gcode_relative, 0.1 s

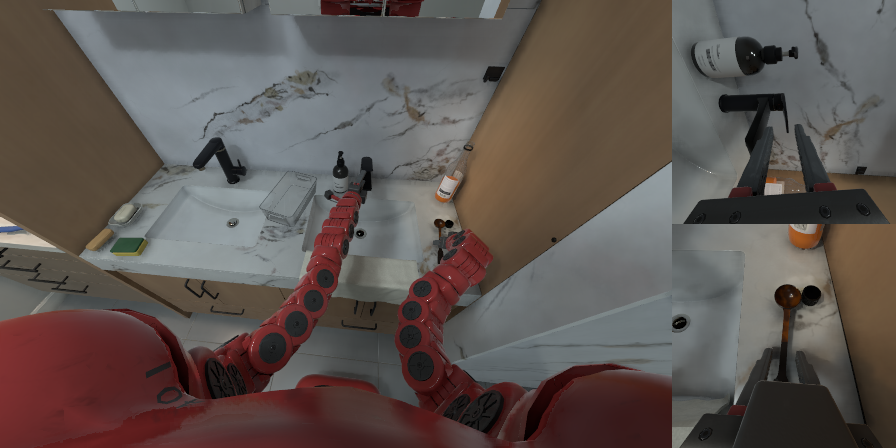R 669 -344 18, 57 -7 -82, -13 -99 0, 34. L 825 -24 183, 96 -23 -13, 14 1 99, 30. Camera 159 7 738, 62 6 -79, 10 -99 0

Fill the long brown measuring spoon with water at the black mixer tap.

T1 G91 G1 X0.2 Y0.5 Z0.0
